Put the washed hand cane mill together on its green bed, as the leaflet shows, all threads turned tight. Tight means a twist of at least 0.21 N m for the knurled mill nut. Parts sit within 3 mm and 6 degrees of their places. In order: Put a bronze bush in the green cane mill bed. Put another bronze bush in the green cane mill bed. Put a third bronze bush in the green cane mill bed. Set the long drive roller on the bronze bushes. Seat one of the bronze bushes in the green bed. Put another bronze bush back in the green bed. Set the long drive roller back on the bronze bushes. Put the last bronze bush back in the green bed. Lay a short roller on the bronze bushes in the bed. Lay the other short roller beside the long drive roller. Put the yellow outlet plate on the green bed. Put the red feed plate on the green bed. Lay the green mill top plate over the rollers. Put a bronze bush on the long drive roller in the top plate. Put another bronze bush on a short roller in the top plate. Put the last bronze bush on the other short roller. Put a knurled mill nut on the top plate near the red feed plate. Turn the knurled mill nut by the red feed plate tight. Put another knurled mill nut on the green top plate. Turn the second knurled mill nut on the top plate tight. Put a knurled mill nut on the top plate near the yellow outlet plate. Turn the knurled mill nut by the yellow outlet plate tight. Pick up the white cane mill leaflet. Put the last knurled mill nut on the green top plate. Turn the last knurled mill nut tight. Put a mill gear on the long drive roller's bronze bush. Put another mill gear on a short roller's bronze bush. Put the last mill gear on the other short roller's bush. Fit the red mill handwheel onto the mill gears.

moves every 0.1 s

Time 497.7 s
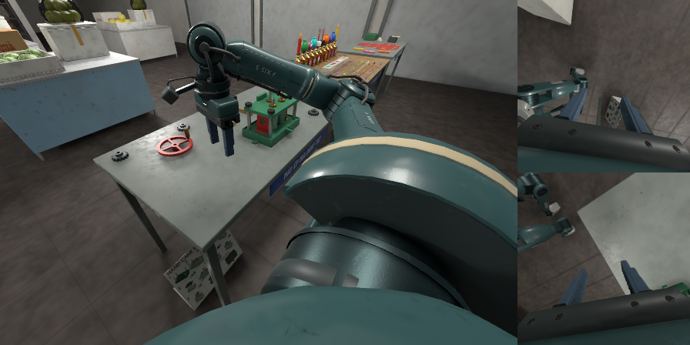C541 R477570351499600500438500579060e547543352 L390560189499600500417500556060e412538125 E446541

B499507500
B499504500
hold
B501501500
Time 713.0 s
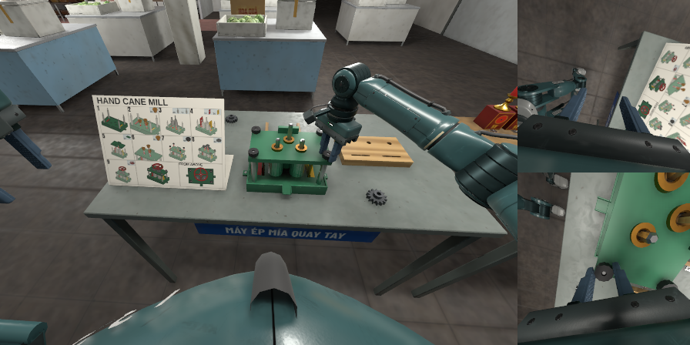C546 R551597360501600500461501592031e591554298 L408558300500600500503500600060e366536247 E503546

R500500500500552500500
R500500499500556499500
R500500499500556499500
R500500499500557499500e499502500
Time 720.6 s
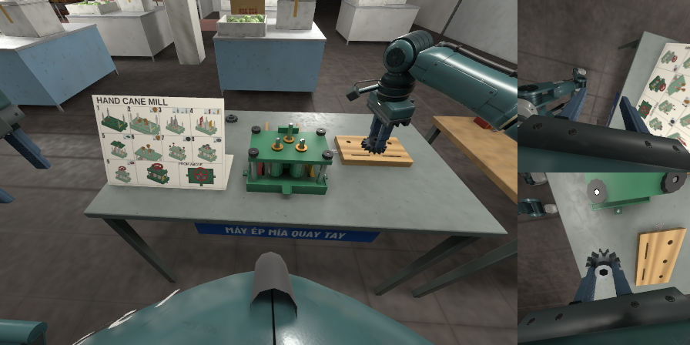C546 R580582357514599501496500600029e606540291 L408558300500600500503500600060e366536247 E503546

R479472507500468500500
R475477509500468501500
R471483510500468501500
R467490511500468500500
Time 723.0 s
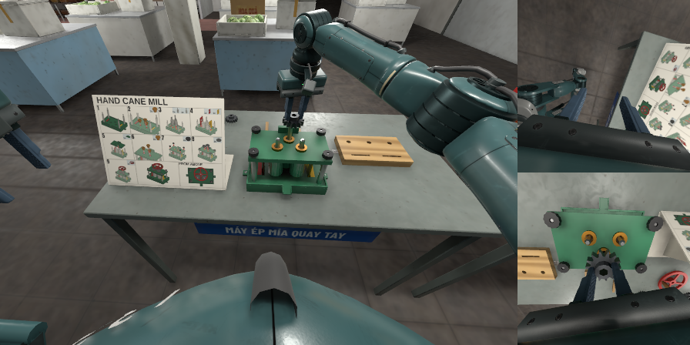C546 R526576380497599514402500479029e565535307 L408558300500600500503500600060e366536247 E503546

R497504513501500500500
R498505506
hold
hold
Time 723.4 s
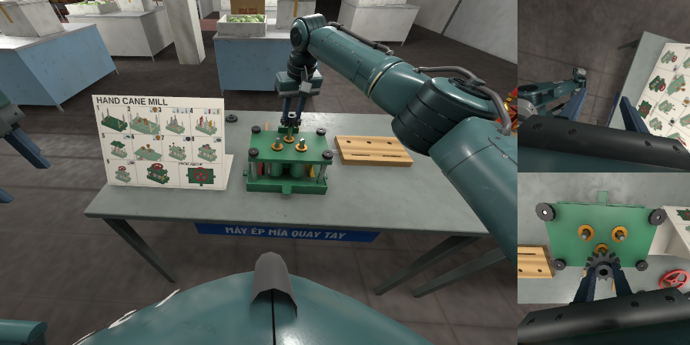C546 R525577382497599515402500479029e560535308 L408558300500600500503500600060e366536247 E503546

hold
R500499500
hold
R500500500
R500502500
R500504500
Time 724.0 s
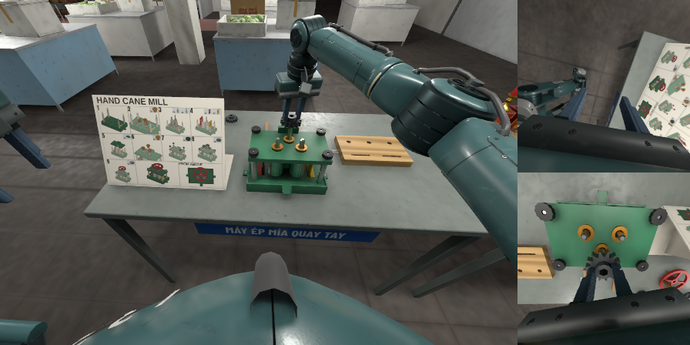C546 R525578382497599515402500479029e560535308 L408558300500600500503500600060e366536247 E503546

R500504500
R500504500
R500505500
R500506499
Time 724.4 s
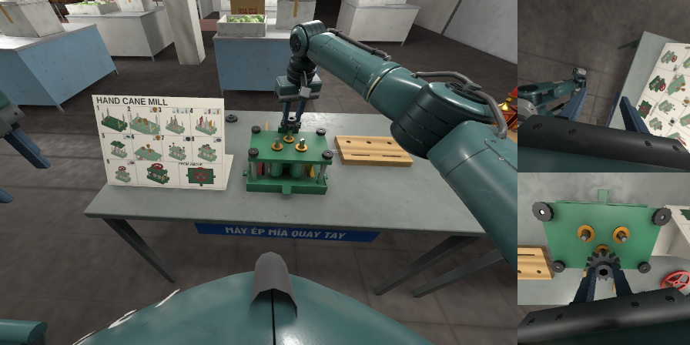C546 R525581382497599515402500479029e560536308 L408558300500600500503500600060e366536247 E503546

R499506499500500500500
R499505499
R499505499
R500505500
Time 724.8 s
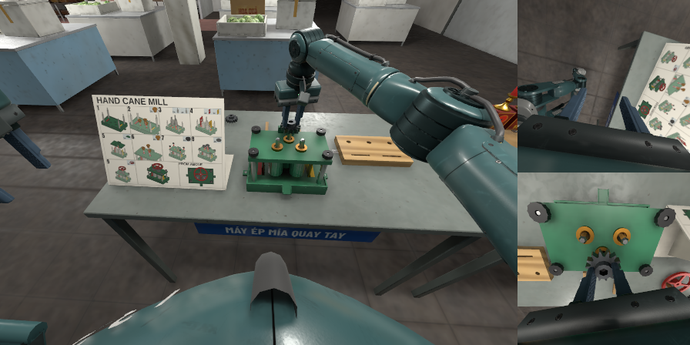C546 R525583382497599515402501479029e561538308 L408558300500600500503500600060e366536247 E503546

R500505500
R500505500
R500504500e502499500
R499505500
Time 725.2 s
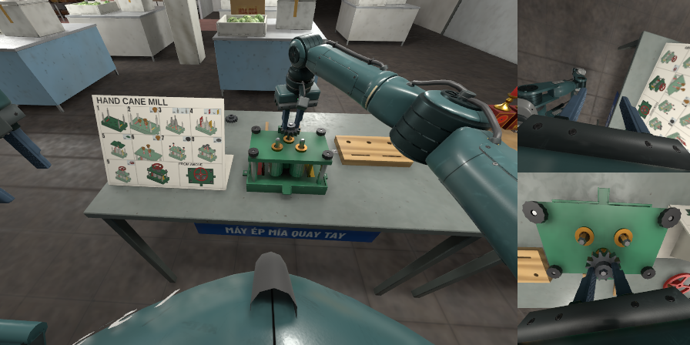C546 R525586382497599515402500479029e561539308 L408558300500600500503500600060e366536247 E503546

R499505500
R499505499
R500505499
R500505500
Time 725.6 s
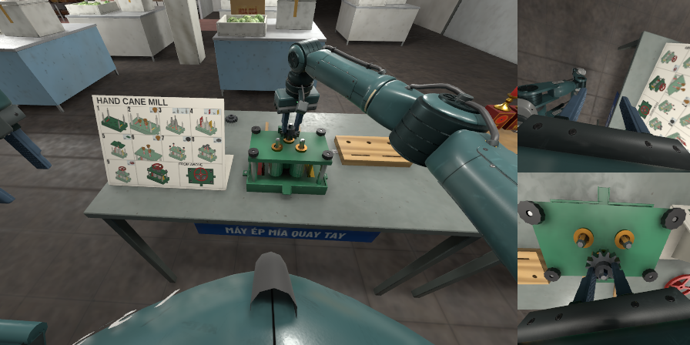C546 R525588382497599515402501479029e562540308 L408558300500600500503500600060e366536247 E503546

R500505500500500500500
R499505500
R499505500
R500505500
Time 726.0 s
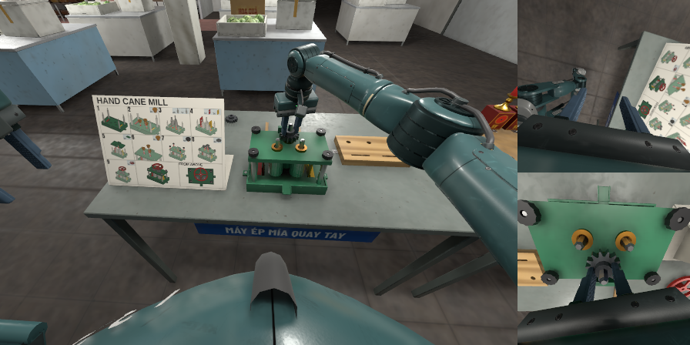C546 R525591382497599515402501479029e561541308 L408558300500600500503500600060e366536247 E503546

R500505500
R500505500501500500510
R499503499
R500500500
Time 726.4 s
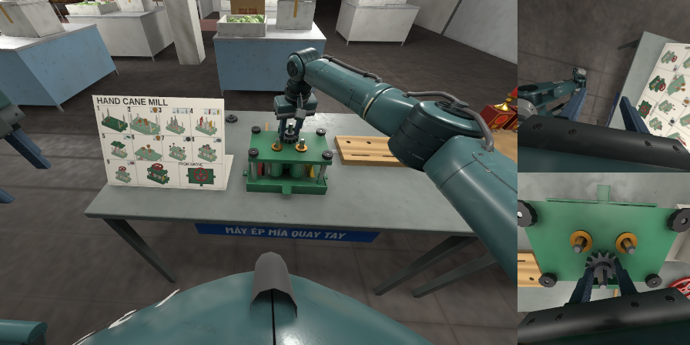C546 R525592382497599516402501479039e562542308 L408558300500600501503500600060e366536247 E503546

hold
hold
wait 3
R500499500
R500492500
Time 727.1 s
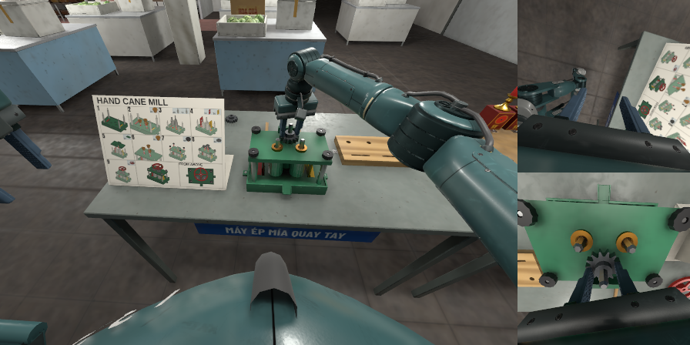C546 R525592383497599516402501479039e562542308 L408558300500600500503500600060e366536247 E503546

R500482500
R500468500
R500457500500500500507
R500453500
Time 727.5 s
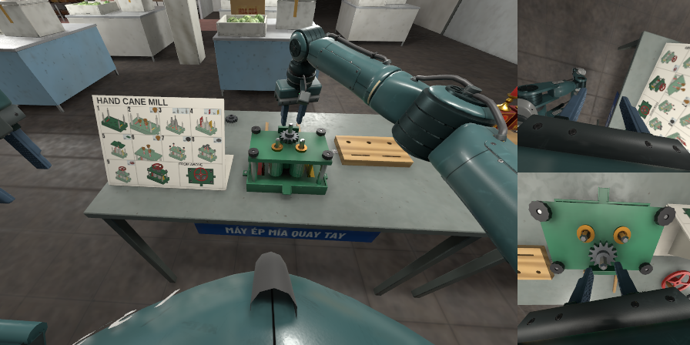C546 R525579383497599516402501479041e561536308 L408558300500600500503500600060e366536247 E503546

R500456500499500500509
R500466500
R499478500
R500490500
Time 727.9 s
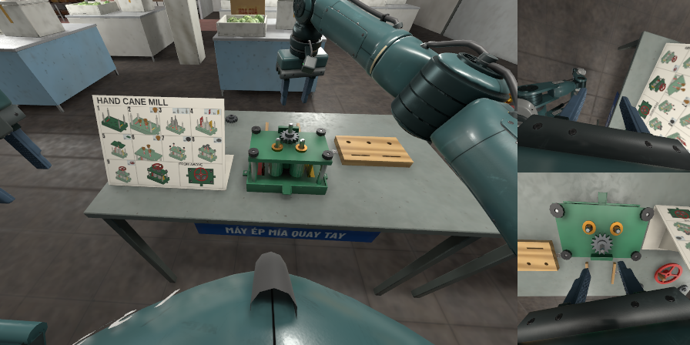C546 R525565383497599516402500479050e556528307 L408558300500600500503500600060e366536247 E503546

R500497500
hold
R500500500
L500499500
R500495500e502493500 L500495500e500495500
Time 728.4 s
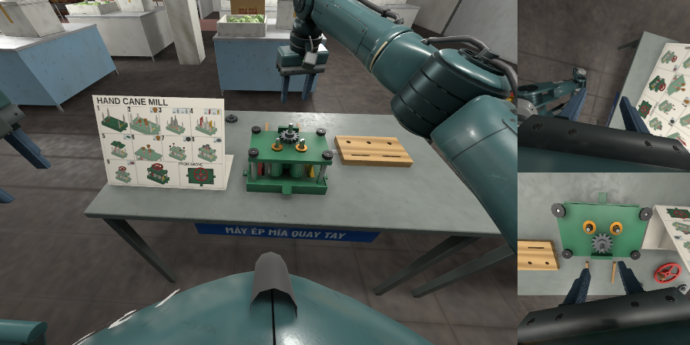C546 R525564382497599516402500479050e556527307 L408558300500600500503500600060e366536247 E503546

R500488500e502486500 L500488500e500487500
R500482500e502481500 L500482500e500481499
R500483500e501483500 L500483500e500482499
R500489500e499488499 L500489500e500489499
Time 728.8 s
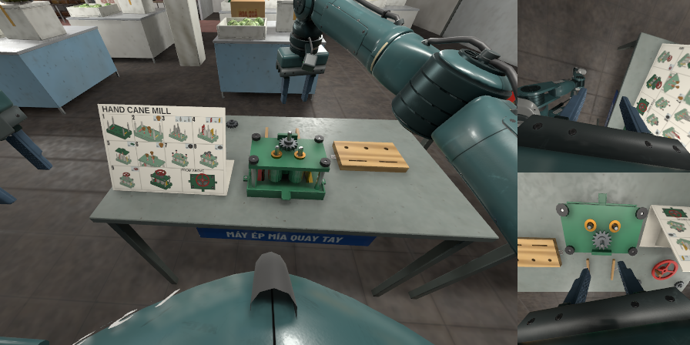C546 R525564383497599516402500479050e556528307 L408559300500600500502500600060e366537247 E503546

Le500497500
R500499500
hold
hold
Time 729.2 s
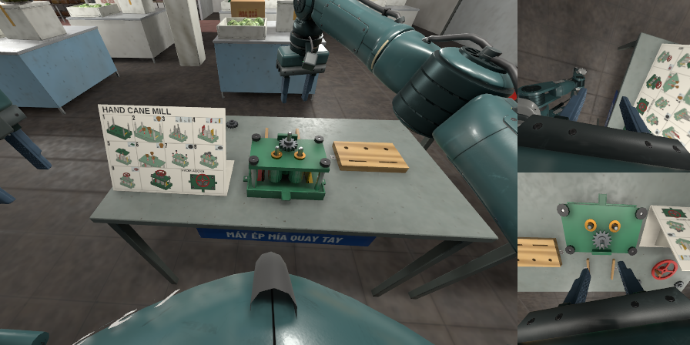C546 R525564382497599516402500479050e556527307 L408559300500600500503500600060e366536247 E503546

R500500500
hold
B500501499
B500503498
B499505497
B499507497
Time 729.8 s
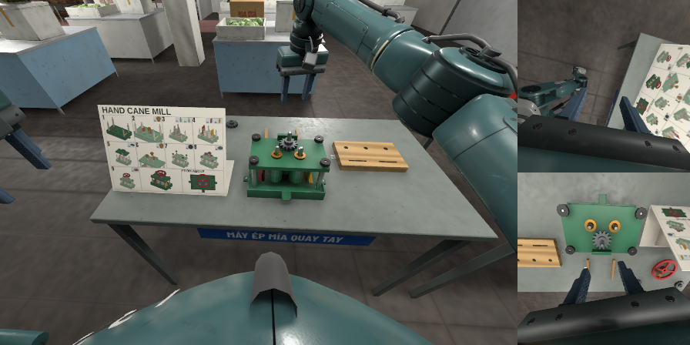C546 R525564382497599516402500479050e556527307 L408559300500600500503500600060e366536247 E503546

B499509496
B498510495
B498511494
B498513493
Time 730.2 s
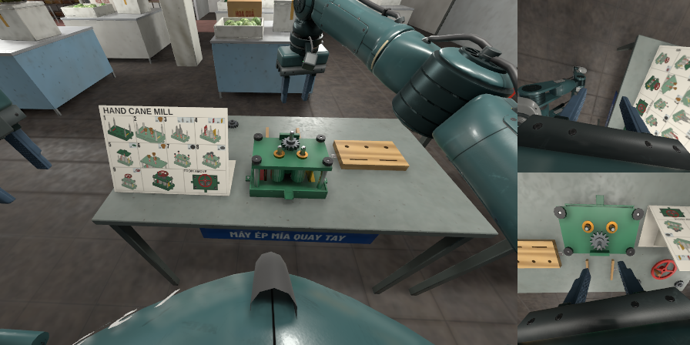C546 R525564382497599516402500479050e556527307 L408559300500600500503500600060e366536247 E503546

B498515492
B498517491
B497518490
B497520489
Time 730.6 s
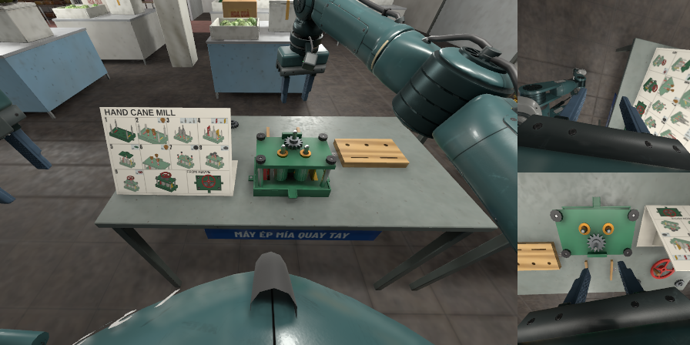C546 R525564382497599516402500479050e556527307 L408559300500600500503500600060e366536247 E503546

B497521489
B497523488
B497524487
B496525487
